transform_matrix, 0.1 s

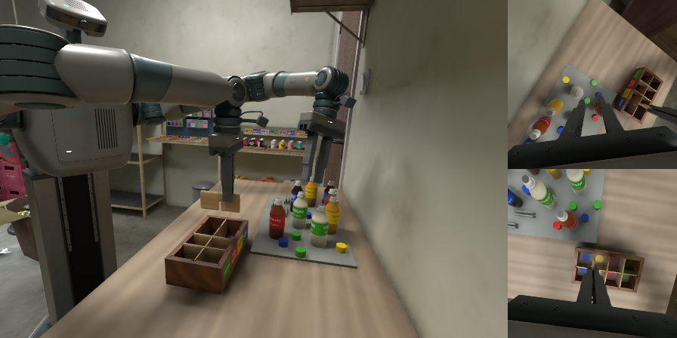R 573 133 955, 0 2 -100, 40 -92 -2, 3. L 734 292 1004, 0 -25 -97, -43 -88 22, 35. Base. Camera 978 -325 1180, -56 79 -24, 81 59 4
right matrix: 0.916 0.401 0.005 0.573 0.401 -0.916 0.022 0.133 0.013 -0.018 -1.000 0.955; gripper: 0.003
left matrix: 0.904 -0.427 0.001 0.734 -0.413 -0.876 -0.249 0.292 0.107 0.224 -0.969 1.004; gripper: 0.035
base: 0.000 0.000 0.000

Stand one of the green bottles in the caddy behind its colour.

right matrix: 0.918 0.397 0.000 0.574 0.397 -0.918 0.002 0.136 0.001 -0.002 -1.000 0.925; gripper: 0.000
left matrix: 0.926 -0.378 -0.001 0.751 -0.378 -0.925 -0.046 0.301 0.017 0.042 -0.999 0.988
